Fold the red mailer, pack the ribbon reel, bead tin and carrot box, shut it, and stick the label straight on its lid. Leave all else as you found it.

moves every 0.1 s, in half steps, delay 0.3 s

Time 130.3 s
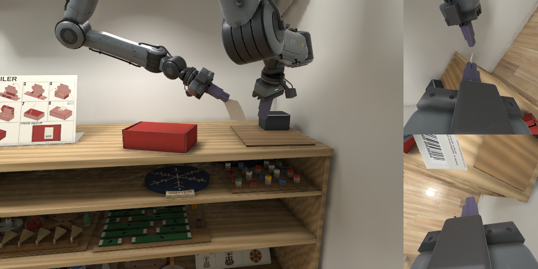C514 R551543496492590543576478561000e526486392 L523529506586547480449571451000e394474513

B499500577
B499500575
B500500573
B500500568
B500500561
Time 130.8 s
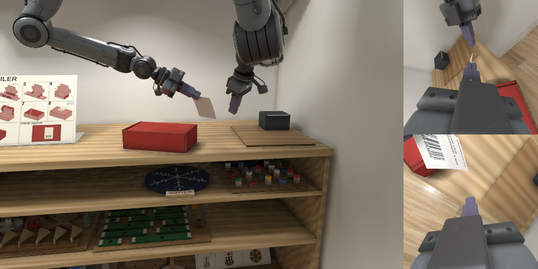C514 R527543519480590539556478580000e533486412 L497529521588547505465571439000e372474491

B500500553
B500500544
B500500534
B500500522
B500500510
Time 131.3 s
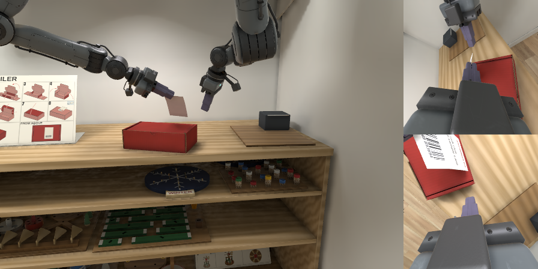C514 R503543532472590533536478591000e533486431 L473529527584547525481571432000e358474468

hold
hold
L496508509490504499500 B500500500
L490518515482508496500
L490530515486506496500
